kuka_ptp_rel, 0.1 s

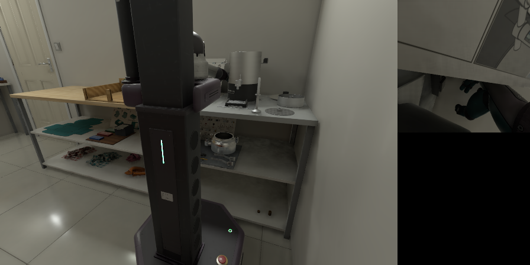R joints -32 95 -74 51 2 6 5, 861 -48 866, 40 -85 -35, 90 43 -1, 36, tips 15 22 125, 23 72 126, 6 73 125, -10 40 66, -21 39 60. Torso joints 663. Base. Camera -594 -298 1044, 86 35 -37, 37 -93 -2

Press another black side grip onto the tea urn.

PTP_REL {A1 0.72, A2 -1.04, A3 2.63, A4 -0.37, A5 0.15, A6 0.18, A7 -0.37}
GRIP(35.8)
